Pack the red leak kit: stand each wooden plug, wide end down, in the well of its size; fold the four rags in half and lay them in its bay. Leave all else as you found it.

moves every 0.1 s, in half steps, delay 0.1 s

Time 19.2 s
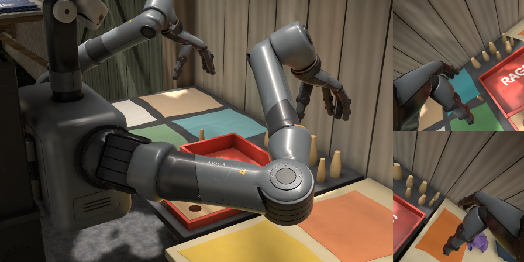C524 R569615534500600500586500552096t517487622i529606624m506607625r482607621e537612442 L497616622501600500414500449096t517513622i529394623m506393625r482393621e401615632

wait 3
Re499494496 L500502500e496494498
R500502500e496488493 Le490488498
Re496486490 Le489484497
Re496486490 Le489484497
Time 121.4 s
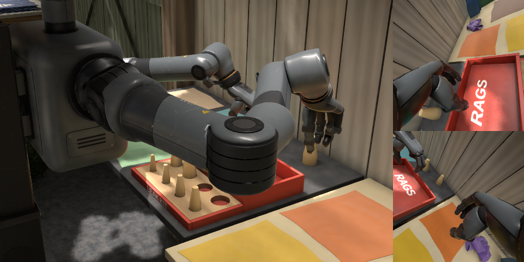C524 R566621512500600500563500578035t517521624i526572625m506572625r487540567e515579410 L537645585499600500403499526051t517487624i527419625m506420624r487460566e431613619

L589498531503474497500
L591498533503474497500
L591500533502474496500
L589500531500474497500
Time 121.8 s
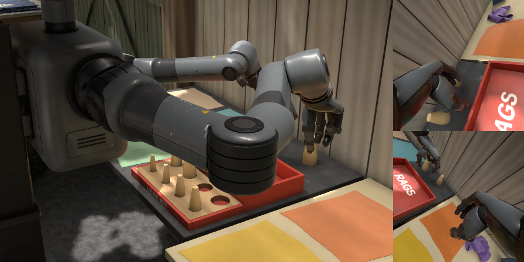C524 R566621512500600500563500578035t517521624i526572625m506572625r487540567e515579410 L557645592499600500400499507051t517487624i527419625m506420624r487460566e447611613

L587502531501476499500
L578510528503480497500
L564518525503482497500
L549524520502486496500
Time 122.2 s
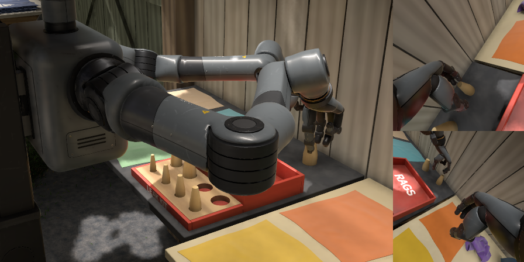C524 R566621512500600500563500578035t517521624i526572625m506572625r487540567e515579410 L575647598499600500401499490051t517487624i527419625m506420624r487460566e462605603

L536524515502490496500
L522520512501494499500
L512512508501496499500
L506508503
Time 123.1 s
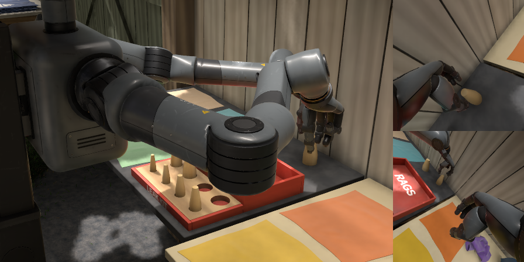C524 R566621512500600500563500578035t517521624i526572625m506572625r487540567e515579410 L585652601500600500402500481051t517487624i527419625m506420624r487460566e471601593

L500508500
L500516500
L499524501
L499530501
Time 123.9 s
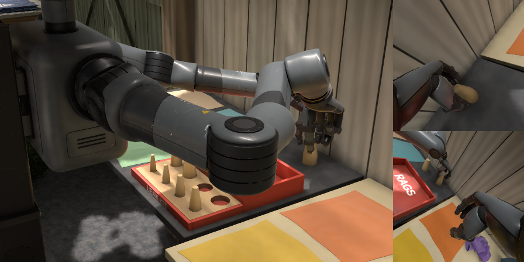C524 R566621512500600500563500578035t517521624i526572625m506572625r487540567e515579410 L584662601500600500402500481051t517487624i527419625m506420624r487460566e472603590

L500510500
L500504500
hold
hold
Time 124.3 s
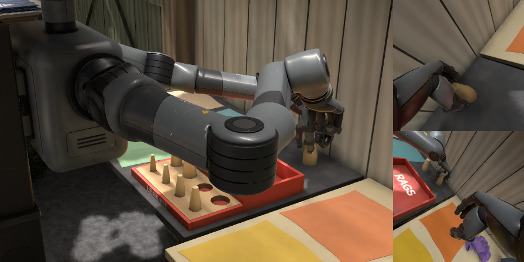C524 R566621512500600500563500578035t517521624i526572625m506572625r487540567e515579410 L584664601500600500402500481051t517487624i527419625m506420624r487460566e472604589

hold
Lt500495500i500505500m500505500
hold
Lt500495500i500505500m500505500
Lt500496500i500505500m500505500
Lt500496500i500505500m500505500
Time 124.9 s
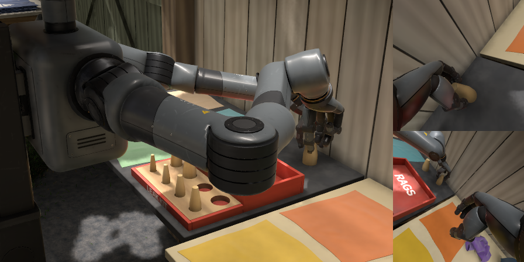C524 R566621512500600500563500578035t517521624i526572625m506572625r487540567e515579410 L584664601500600500402500481042t517483624i526424625m506424624r487460566e472604589

Lt500496500i500505500m500505500
Lt500495500i500505500m500505500
Lt500495500i500505500m500505500
Lt500495500i500505500m500505500
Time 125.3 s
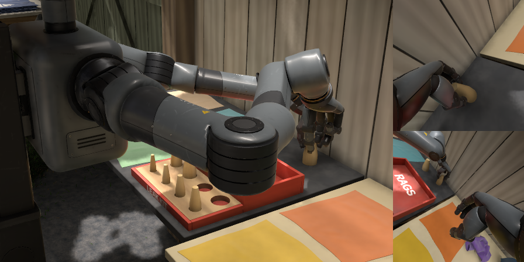C524 R566621512500600500563500578035t517521624i526572625m506572625r487540567e515579410 L584664601500600500402500481031t517478624i526430625m506431624r487460566e472604589

Lt500499500i500501500m500505500
Lt500498499i500501500m500501500
Lt500493498i500503499m500501499r500500499
Lt501488498i500505499m500502499r500500497
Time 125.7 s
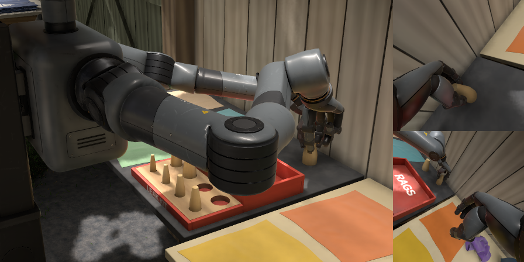C524 R566621512500600500563500578035t517521624i526572625m506572625r487540567e515579410 L584664601500600500402500481027t517477624i525432625m506435625r487460566e472604589

Lt501491499
Lm500503499r500500497
Lt501492498r500500497
Lm500504499
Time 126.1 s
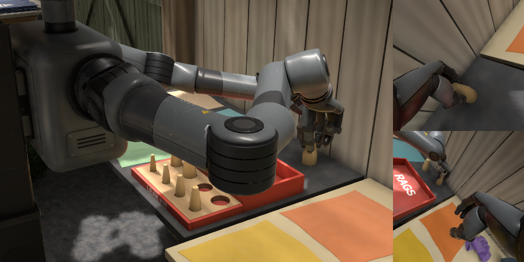C524 R566621512500600500563500578035t517521624i526572625m506572625r487540567e515579410 L584664601500600500402500481025t517475624i525432625m506434625r487459563e472604589

Lr500500497
hold
L500496500t501491498i500506498m500504498r500499497
L500490500
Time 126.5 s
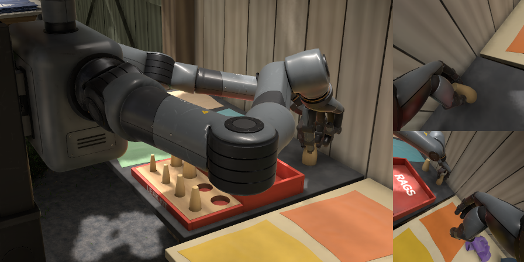C524 R566621512500600500563500578035t517521624i526572625m506572625r487540567e515579410 L584664601500600500402500481025t517475624i525432625m506434625r487459560e472604589

L499478499r500499498
L497464500500502500500t501490498r500499498
L496446498e492486529
L496430498500502500500r500499499
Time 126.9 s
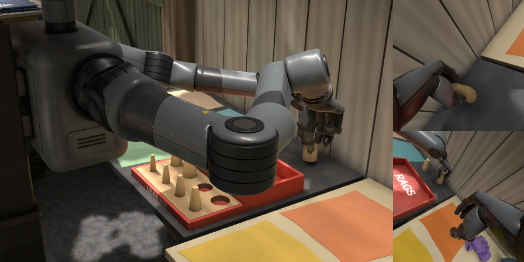C524 R566621512500600500563500578035t517521624i526572625m506572625r487540567e515579410 L584660601500600500402500482025t517475624i525433624m506434624r487458557e471604591

L482430487500506500500t501489498
L456444470499512501500
L431466458499518501500
L418484453499520501500m500505499
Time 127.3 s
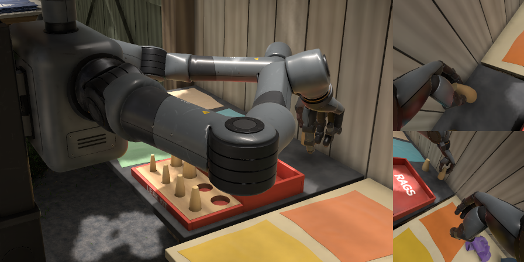C524 R566621512500600501563500578035t517521624i526572625m506572625r487540567e515579410 L580646598500600500401500486025t517475624i525432624m506434624r486457556e466603600

L413498450500522503500
L413502447500522503500e435528539
L411504446500522503500e437522535
L411502446497522503500e440520529
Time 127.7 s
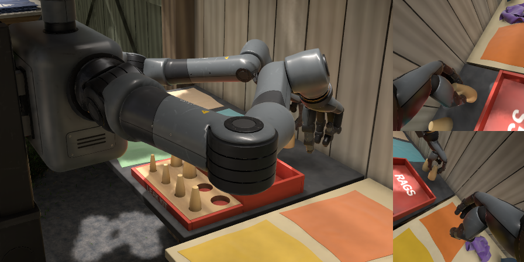C524 R566621512500600500563500578035t517521624i526572625m506572625r487540567e515579410 L562643588501600501400501502025t517474624i525432624m506434625r486457556e451610610

L413502447497522503500
L411502449500522503500
L413502447500522503500
L413502447499522501500
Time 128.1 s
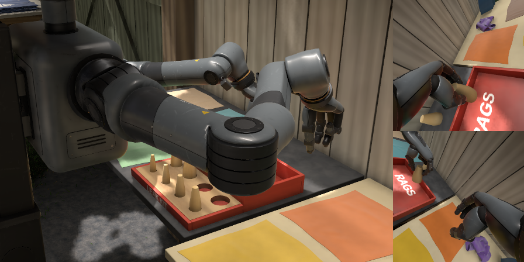C524 R566621512500600501563500578035t517521624i526572625m506572625r487540567e515579410 L542643577501600501402500517025t517474624i525432624m506434625r486457556e438615616

L413502447497522503500
L413502447498522504500
L413502447500522503500
L413502447499522501500
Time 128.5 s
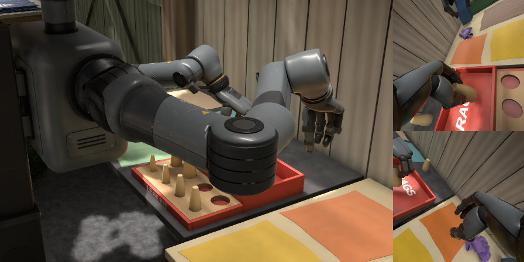C524 R566621512500600501563500578035t517521624i526572625m506572625r487540567e515579410 L524643565500600501406500533025t517474624i525432624m506434625r486457556e426617618

L420512452499520501500
L436532461500516503500
L457546474501512501500
L478550488
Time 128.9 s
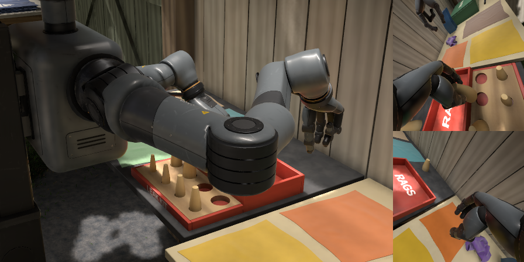C524 R566621512500600501563500578035t517521624i526572625m506572625r487540567e515579410 L507646555500600501411500546025t517474624i525432624m506434625r486457556e416618619

L493542496499504501500
L499530499
L499516499
hold
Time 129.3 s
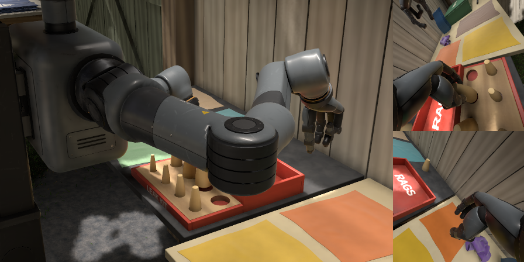C524 R566621512500600500563500578035t517521624i526572625m506572625r487540567e515579410 L504654554500600501413500549025t517474624i525432624m506434625r486457556e412621618

hold
hold
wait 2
L500500500501500499500
L500500500503500497500
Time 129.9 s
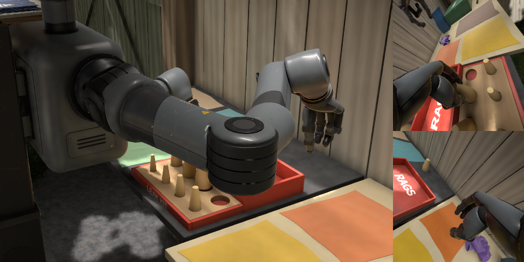C524 R566621512500600500563500578035t517521624i526572625m506572625r487540567e515579410 L504655554500600501413500549025t517474624i525432624m506434625r486457556e411621618

L500500500503500497500
L500500500503500497500
L500500500503500497500
L501500499503500497500
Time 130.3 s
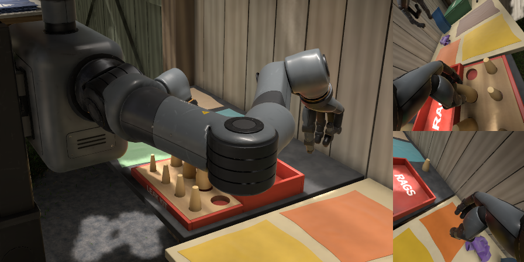C524 R566621512500600500563500578035t517521624i526572625m506572625r487540567e515579410 L504655554502600503413500549025t517474624i525432624m506434625r486457556e411621617

hold
L500500500
hold
Lt502489497m500505497
hold
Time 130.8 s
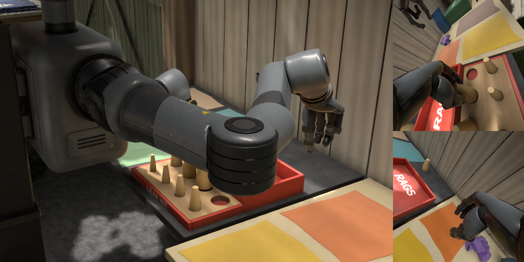C524 R566621512500600500563500578035t517521624i526572625m506572625r487540567e515579410 L504655554503600504413501549025t517474624i525432624m506434625r486457556e411622617

hold
hold
hold
L497500500
hold
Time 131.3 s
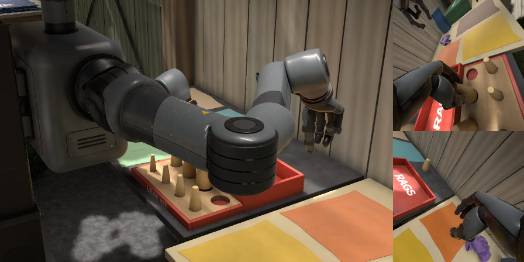C524 R566621512500600500563500578035t517521624i526572625m506572625r487540567e515579410 L504655554503600504413501549025t517474623i525432624m506434624r486457556e411622617

L499502499
L500504500
L500506500
L500506500
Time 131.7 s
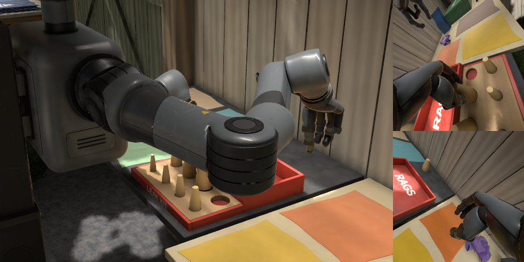C524 R566621512500600500563500578035t517521624i526572625m506572625r487540567e515579410 L504656554503600504413501549025t517474623i525432624m506434624r486457556e411622617

L500506500
L500506500
hold
hold
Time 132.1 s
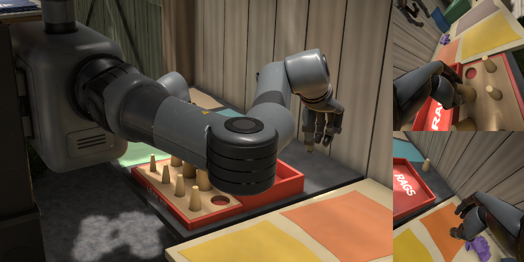C524 R566621512500600500563500578035t517521624i526572625m506572625r487540567e515579410 L504657554503600504413501549025t517474623i525432624m506434624r486457556e410622617

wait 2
L500504500
L500508500
L499508501
L497508500
